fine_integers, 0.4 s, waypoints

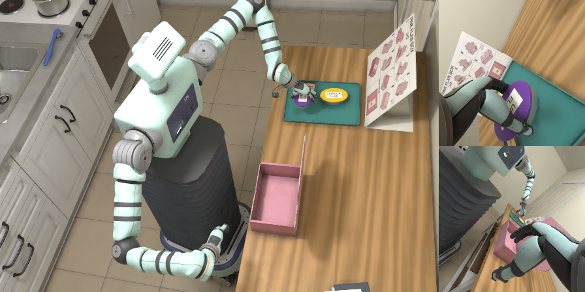R 361 -321 1052, -2 26 -97, -8 96 26, 69, tips 12 -2 104, 18 80 106, 3 80 105. L 362 437 947, -4 23 -97, -98 -20 0, 73, tips 13 4 105, 18 -83 105, 3 -81 105. Base. Camera 802 -784 2454, -36 47 -81, 88 45 -13
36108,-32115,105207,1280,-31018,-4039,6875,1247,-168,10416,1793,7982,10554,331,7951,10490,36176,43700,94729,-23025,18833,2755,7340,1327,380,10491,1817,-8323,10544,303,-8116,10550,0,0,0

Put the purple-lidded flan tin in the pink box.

36078,-32142,105210,1283,-31027,-4056,6877,1253,-174,10415,1788,8028,10549,335,7973,10490,36811,37165,95341,-17917,23399,2099,5849,1328,-3519,10391,1694,-5835,10704,360,-6588,10381,20,20,-7
